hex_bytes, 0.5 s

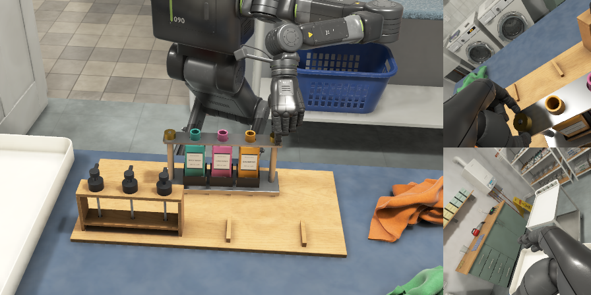R -408 396 1276, 15 18 -97, -98 17 -12, 96, tips 15 -12 123, 21 106 124, 4 106 125, -13 107 122, -28 104 102. L 151 763 1111, 0 100 0, -6 0 100, 19, tips 15 -23 124, 15 -71 125, 6 -44 74, -10 -40 66, -21 -39 60. Base. Camera 933, 2 59 81, 100 -3 0

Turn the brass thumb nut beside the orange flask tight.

8008008008008008000008008008008008008008008008008008008008008008007F78118027E47FA800E168077AC8018007F3801800800800800800800800800800800800800
